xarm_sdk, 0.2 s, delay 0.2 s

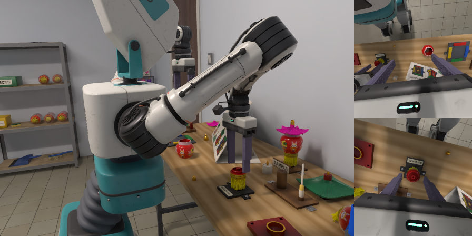R 393 -83 97, 0 0 -100, 0 100 0, 74. L 319 193 283, 0 0 -100, 0 100 0, 128. Base. Camera -77 -783 443, 34 92 -22, 93 -36 -4
right.set_servo_cartesian([393.5, -83.1, 97.4, -180.0, 0.1, -179.9])
right.set_gripper_position(494)
left.set_servo_cartesian([319.2, 192.6, 282.8, -180.0, 0.0, -179.9])
left.set_gripper_position(850)
base.move(0.0, 0.0, 0.0)

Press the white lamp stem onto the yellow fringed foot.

right.set_servo_cartesian([431.5, -126.0, 150.4, -180.0, 0.2, -179.9])
right.set_gripper_position(255)
left.set_servo_cartesian([319.1, 192.6, 283.0, -180.0, 0.0, -179.9])
